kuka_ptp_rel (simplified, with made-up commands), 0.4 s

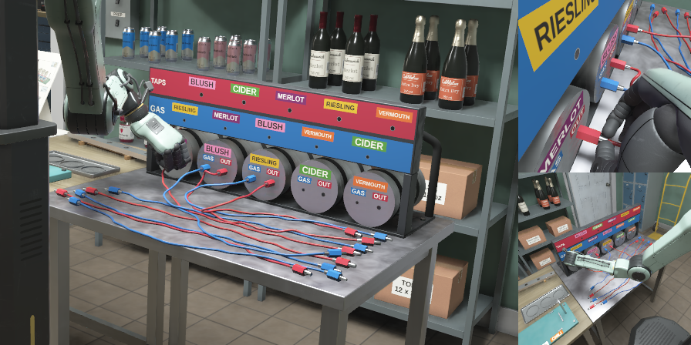R joints -34 28 68 -38 -95 132, 662 226 50, 45 12 -89, -1 -99 -14, 0, tips 22 44 128, 24 69 130, 8 52 90, -13 48 80. Torso joints 704. Base. Camera -860 -986 558, 82 51 -25, 54 -84 7

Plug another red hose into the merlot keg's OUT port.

PTP_REL {A1 0.80, A2 1.85, A3 -3.11, A4 0.16, A5 1.41, A6 0.09}
GRIP(0.2)
SET_thumb({thumb_x 0.9, thumb_y 5.2, thumb_z -2.2})
SET_index({index_x 0.9, index_y -3.9, index_z -3.0})
SET_middle({middle_x 0.2, middle_y -0.6, middle_z -3.2})
SET_ring({ring_x 0.0, ring_y 0.1, ring_z -4.3})
SET_base({forward -0.3, left 0.0, turn_left 0.06})
